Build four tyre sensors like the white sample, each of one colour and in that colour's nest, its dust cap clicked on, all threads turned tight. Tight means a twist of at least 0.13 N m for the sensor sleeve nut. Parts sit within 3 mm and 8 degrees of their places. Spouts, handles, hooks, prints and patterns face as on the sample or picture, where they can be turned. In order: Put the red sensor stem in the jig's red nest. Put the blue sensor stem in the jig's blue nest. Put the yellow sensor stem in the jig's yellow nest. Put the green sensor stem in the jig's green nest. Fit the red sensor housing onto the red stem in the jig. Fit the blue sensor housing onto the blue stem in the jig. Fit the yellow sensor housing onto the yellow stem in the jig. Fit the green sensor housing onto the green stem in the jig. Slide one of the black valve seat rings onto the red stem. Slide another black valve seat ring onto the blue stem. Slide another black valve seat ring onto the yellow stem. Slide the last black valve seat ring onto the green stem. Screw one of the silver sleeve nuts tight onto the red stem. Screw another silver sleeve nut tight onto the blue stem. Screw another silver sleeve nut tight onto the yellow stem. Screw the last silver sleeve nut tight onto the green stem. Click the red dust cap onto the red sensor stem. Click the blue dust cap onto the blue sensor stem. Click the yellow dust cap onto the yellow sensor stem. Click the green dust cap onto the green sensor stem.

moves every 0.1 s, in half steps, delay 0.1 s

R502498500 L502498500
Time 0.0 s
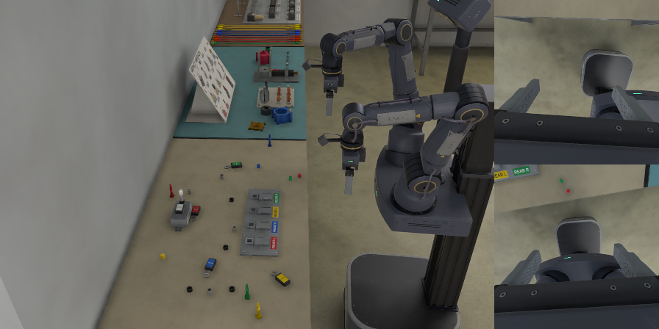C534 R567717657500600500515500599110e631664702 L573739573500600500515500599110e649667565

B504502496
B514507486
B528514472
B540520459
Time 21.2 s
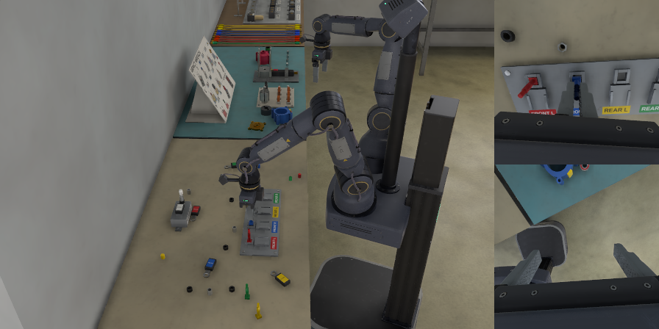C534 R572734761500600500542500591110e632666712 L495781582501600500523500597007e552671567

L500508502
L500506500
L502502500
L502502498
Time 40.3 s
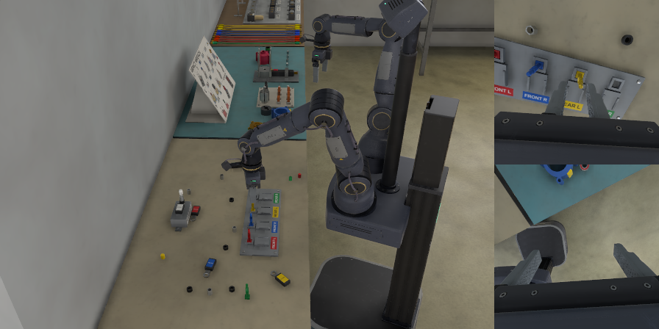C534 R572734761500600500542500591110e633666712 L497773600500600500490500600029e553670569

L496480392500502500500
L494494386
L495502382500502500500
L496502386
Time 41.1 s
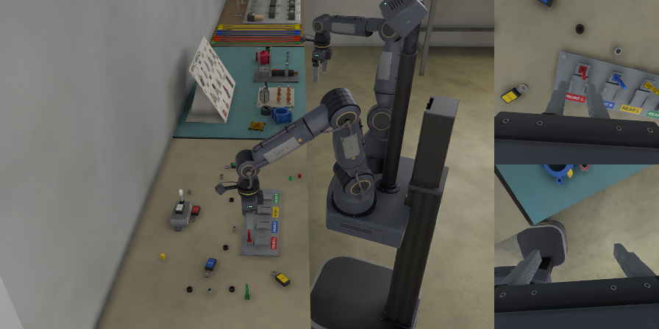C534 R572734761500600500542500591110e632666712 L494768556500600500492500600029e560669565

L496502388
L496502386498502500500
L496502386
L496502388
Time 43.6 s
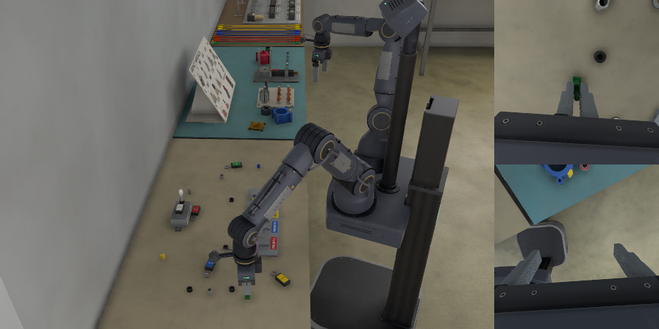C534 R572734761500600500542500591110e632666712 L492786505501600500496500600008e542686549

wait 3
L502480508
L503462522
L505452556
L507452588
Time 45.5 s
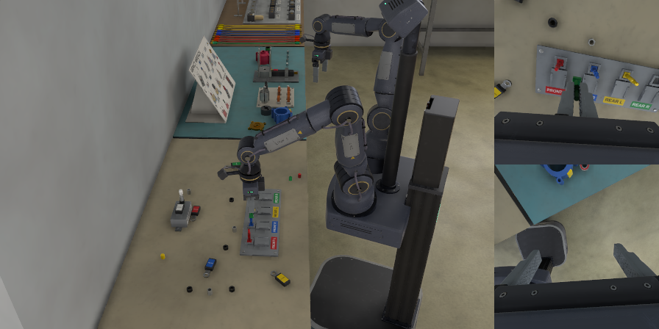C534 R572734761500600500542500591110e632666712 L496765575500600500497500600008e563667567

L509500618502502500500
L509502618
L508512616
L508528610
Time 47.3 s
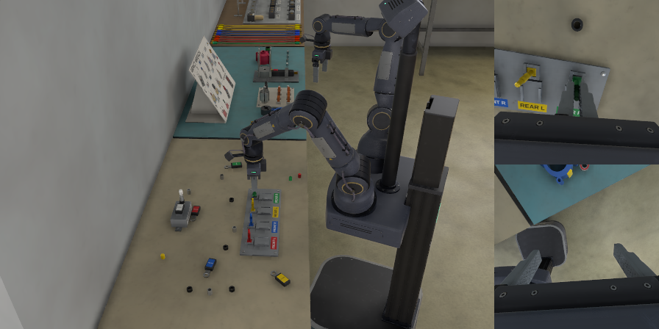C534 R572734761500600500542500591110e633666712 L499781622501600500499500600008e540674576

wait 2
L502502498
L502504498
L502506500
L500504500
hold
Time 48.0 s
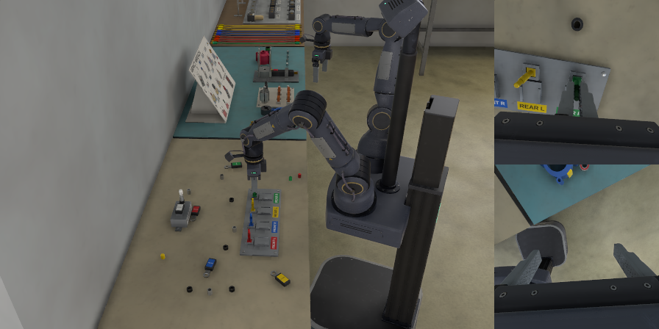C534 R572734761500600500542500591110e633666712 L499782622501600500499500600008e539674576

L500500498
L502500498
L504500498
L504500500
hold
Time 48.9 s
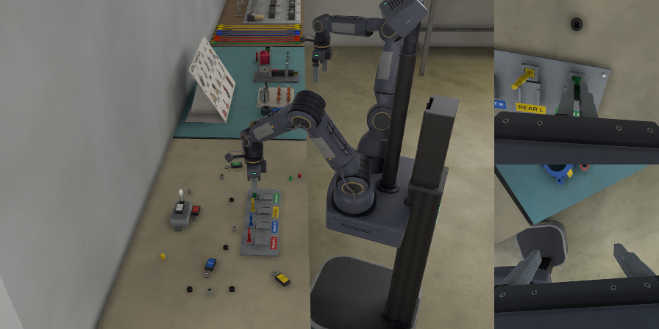C534 R572734761500600500542500591110e633666712 L499783622501600500499500600008e538675576

L502502498
hold
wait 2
L502502498
L502504500500500500517
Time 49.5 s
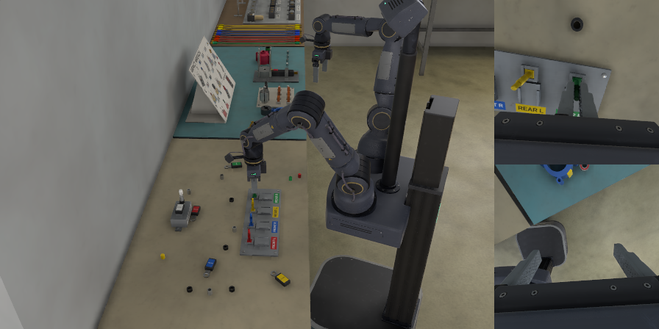C534 R572734761500600500542500591110e633666712 L498783622501600500499500600008e538675576

hold
hold
hold
hold
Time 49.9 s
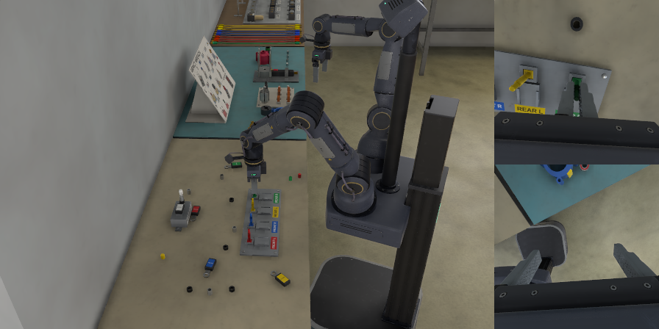C534 R572734761500600500542500591110e633666712 L499784622501600500499500600008e538675576

L502500498
hold
hold
hold
L502480500
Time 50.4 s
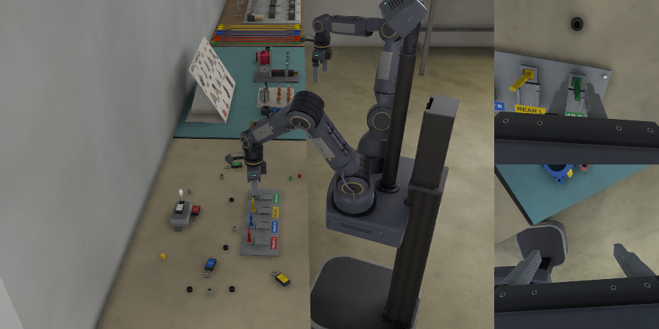C534 R572734761500600500542500591110e633666712 L499784622501600500499500600025e538675576

L500460498500500502532
L490438495500502504500
L475428489498502508500
L445440481499504514500
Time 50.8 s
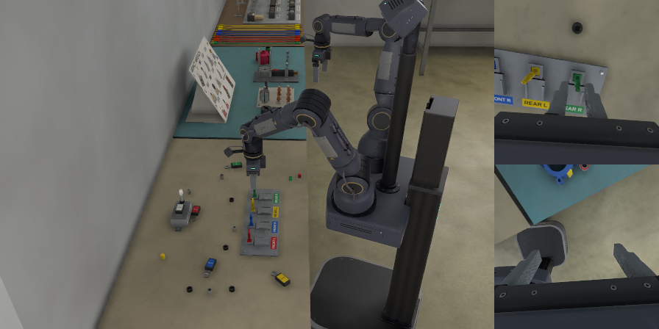C534 R572734761500600500542500591110e633666712 L497775621499600500500500600025e542673575

L416460471501506518500
L396484464501508518500
L392500462501508518500
L390508460501506520500
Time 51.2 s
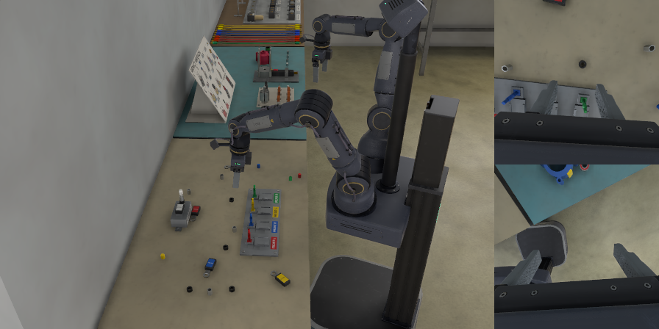C534 R572734761500600500542500591110e632666712 L479768616487599501505500600057e543673574

L394510462501506522500
L392512462501506522500
L398518466501506520500
L416536473501508520500
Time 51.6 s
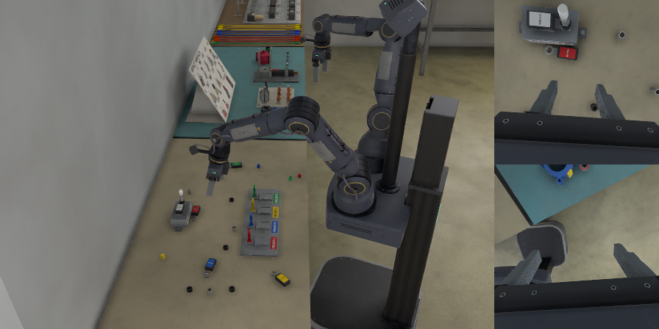C534 R572734761500600500542500591110e633666712 L457771608473596503509500600057e535678573

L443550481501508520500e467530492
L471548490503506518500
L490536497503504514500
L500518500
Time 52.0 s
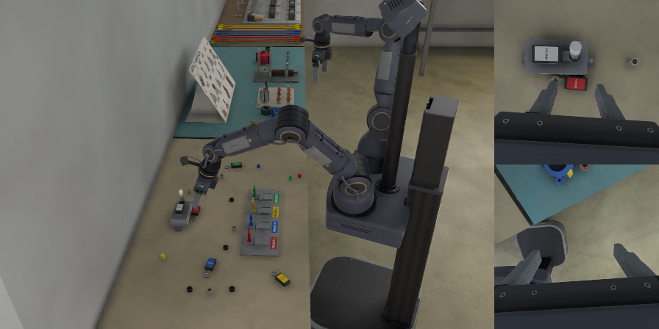C534 R572734761500600500542500591110e633666712 L446780605462592506514500599057e528684572

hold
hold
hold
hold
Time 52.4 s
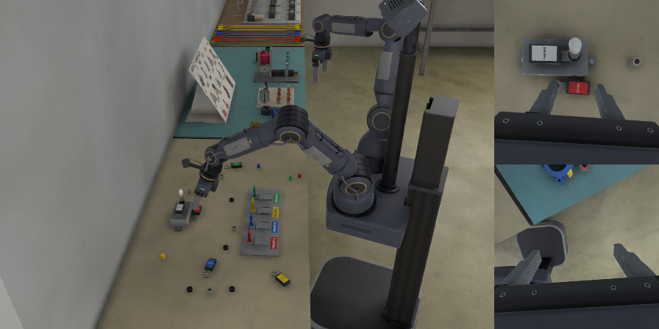C534 R572734761500600500542500591110e633666712 L446781605460592506514500599057e528684572

hold
hold
L514498507500506500500
L527498519500514500500
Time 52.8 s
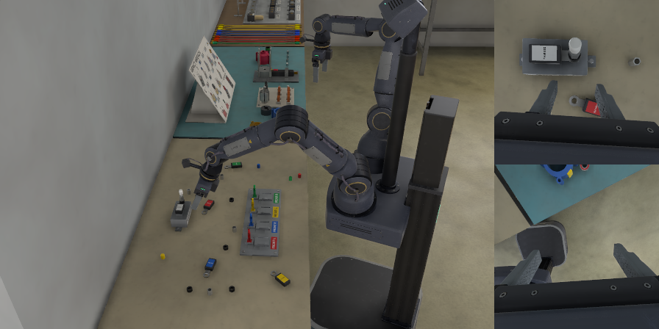C534 R572734761500600500542500591110e633666712 L447782605461592506516500599057e528684572

L542498528500524502500
L548498531500528502500
L544500528500524500500
L529498520500516500500
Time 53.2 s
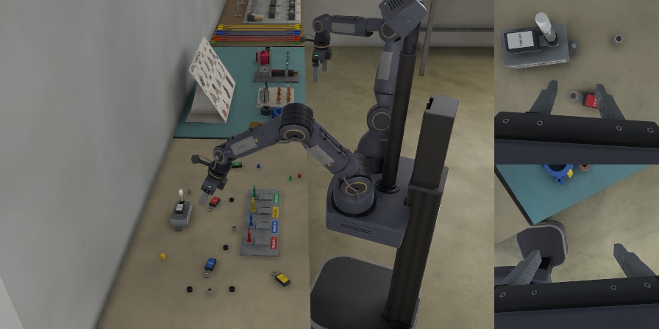C534 R572734761500600500542500591110e633666712 L454781610461591512531500595057e531682571

L517500509500510500500
hold
L502498500
hold
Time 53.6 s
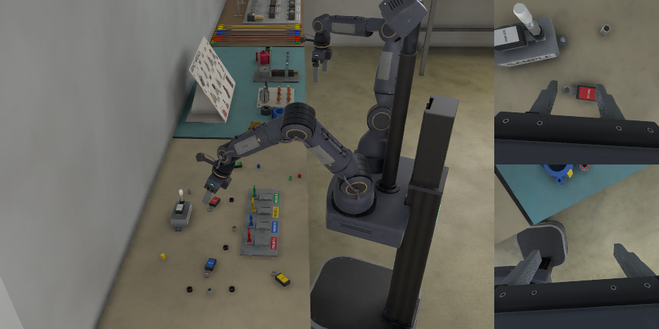C534 R572734761500600500542500591110e633666712 L457781612462591515536500593057e532681570

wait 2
L502494498500478494486
L504492498497454486500
L508492500497428480500
L510494501501408474500e475506551
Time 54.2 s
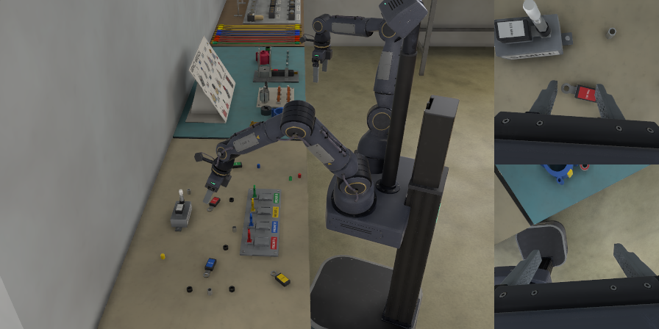C534 R572734761500600500542500591110e633666712 L457781612466594506516499599057e531680576

L512496505504396472500e469514546
L512498507508394471500
L515502511515394475500
L513506511519398479500
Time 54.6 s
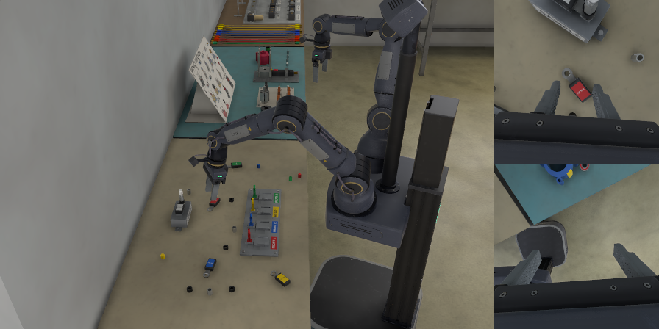C534 R572734761500600500542500591110e633666712 L459780613484598492454500589043e526682583

L511508509517414485500
L506508506513440489500
L504504504510466495500
hold
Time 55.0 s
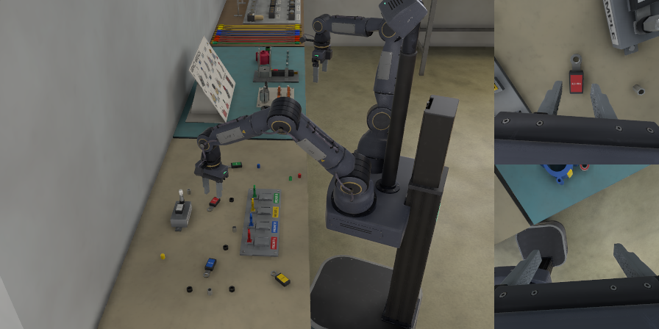C534 R572734761500600500542500591110e633666712 L461782616499600499411500546043e523685586

hold
hold
L500510500
L502522500
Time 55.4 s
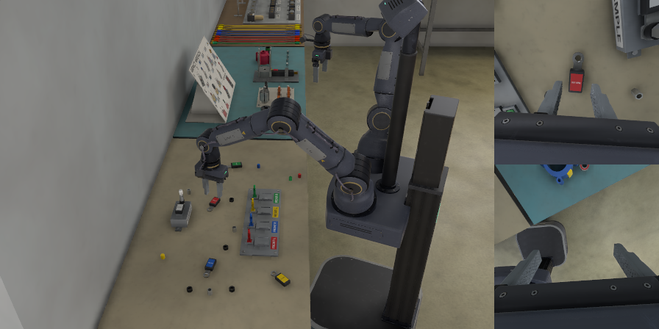C534 R572734761500600500542500591110e633666712 L461783616500600501409500541043e523685586

L502534498
L502538498500500500489
L502532498
L502520500
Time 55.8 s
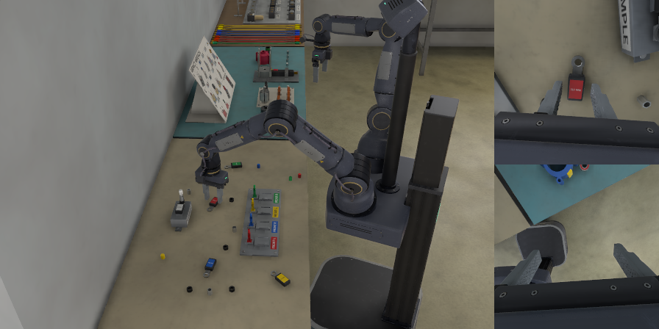C534 R572734761500600500542500591110e633666712 L461790616500600501409500541041e520688587

L502506500
L502500500
hold
L502498500500500500489
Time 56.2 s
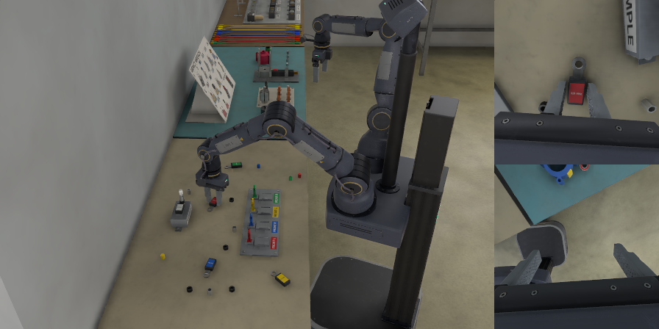C534 R572734761500600500542500591110e633666712 L461791616500600501409500541032e520688587

hold
hold
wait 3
L502484498
L506466494500502500500
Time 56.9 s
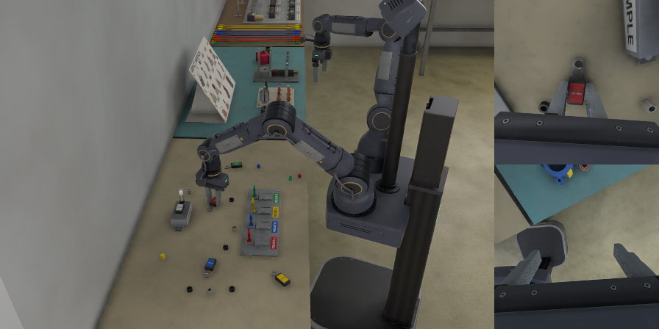C534 R572734761500600500542500591110e633666712 L461791616500600500409500541025e520688587

L519448477500512500500
L536442456500524500500
L552442431500538500500
L563448416500550500500
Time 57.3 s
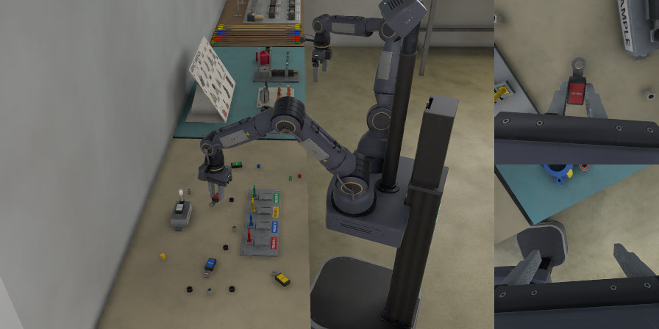C534 R572734761500600500542500591110e633666712 L466781610500600501414499552025e526683583

L569452410500556500500
L573454406500558498500
L573464406498556498500
L577476402498558498500
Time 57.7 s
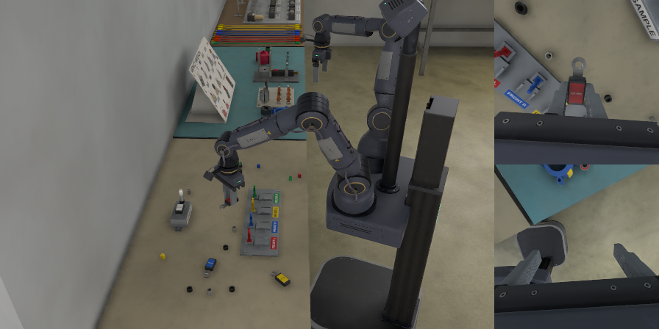C534 R572734761500600500542500591110e633666712 L482770589500600500445500584025e547672570

L577486404500556500500
L577492402500558500500
L567504412500556500500
L558514425498556498500
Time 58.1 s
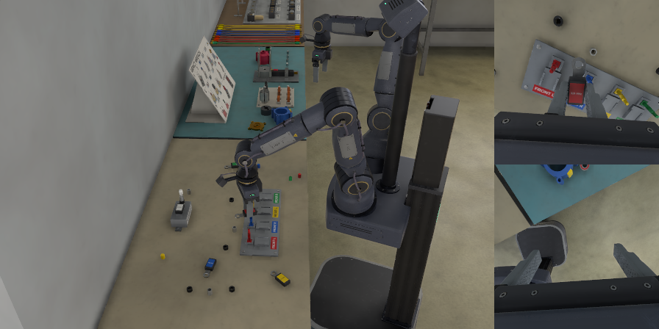C534 R572734761500600500542500591110e632666712 L497769569500600501483499598025e562668567

L539518450498546498500
L524516469498534500500
L511510485500518500500
hold
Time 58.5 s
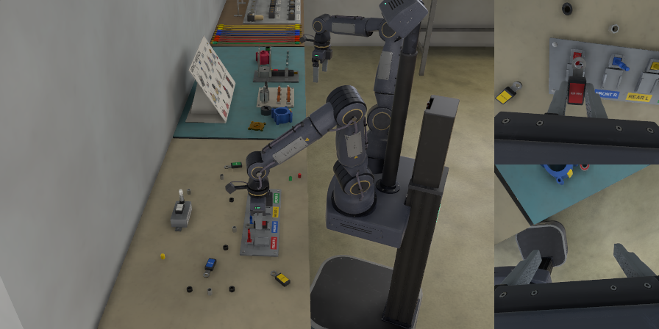C534 R572734761500600500542500591110e632666712 L502772562500600500507500600025e565667567

L502500500500502500500
hold
hold
L500506500
L502512500
